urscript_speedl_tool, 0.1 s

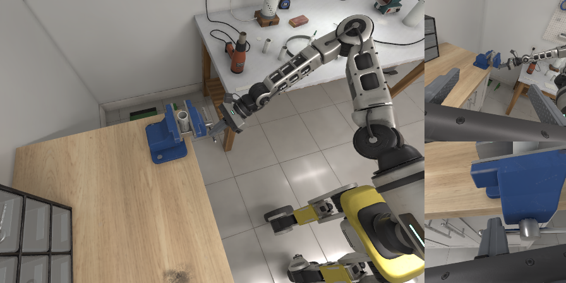R 23 650 372, -72 60 -35, -44 -1 90, 0. L 285 342 -129, -57 21 79, 81 1 58, 110. Camera 715, 3 89 46, 100 -3 0

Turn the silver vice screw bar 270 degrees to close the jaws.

speedl(in_tool([-0.119, 0.053, 0.086, -0.11, 0.00, 0.10]), a=5) # right
rq_move(255) # right
speedl(in_tool([0.000, 0.000, 0.000, 0.00, 0.00, 0.00]), a=5) # left
rq_move(0) # left
